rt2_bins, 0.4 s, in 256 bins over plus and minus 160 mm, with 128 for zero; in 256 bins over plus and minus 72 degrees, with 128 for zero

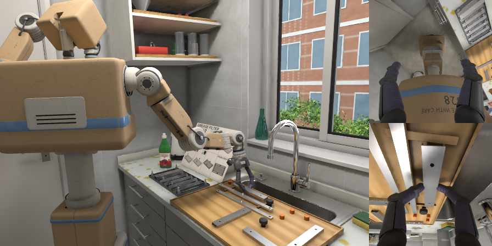R 191 -688 43, -23 -18 -96, 60 -80 0, 24, tips 0 -20 145, 0 20 146. L 284 13 504, 0 0 -100, 0 -100 0, 126, tips 0 75 146, 0 -74 147. Base. Camera -894 -419 552, 99 1 -17, 0 -100 -4

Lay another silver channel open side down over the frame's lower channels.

0 149 179 145 128 128 153 237 128 127 128 128 128 128 128 128 128 128 128 128 0 128 128 128 128 128 128 128 128 128
